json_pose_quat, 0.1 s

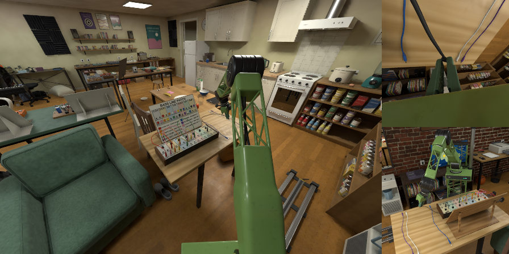R 985 -169 917, 1 -37 -93, 89 -43 18, 9. Base. Head -2 35. Camera 28 192 1493, 82 -3 -57, -3 -100 0
{"arm": {"position": [0.985, -0.169, 0.917], "rotation": [0.163, 0.840, 0.510, -0.091], "gripper": 0.009}, "base": [0.000, 0.000, 0.000], "head": [-0.033, 0.606]}

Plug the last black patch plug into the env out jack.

{"arm": {"position": [0.942, -0.150, 0.924], "rotation": [0.099, 0.881, 0.463, 0.003], "gripper": 0.000}, "head": [-0.035, 0.606]}
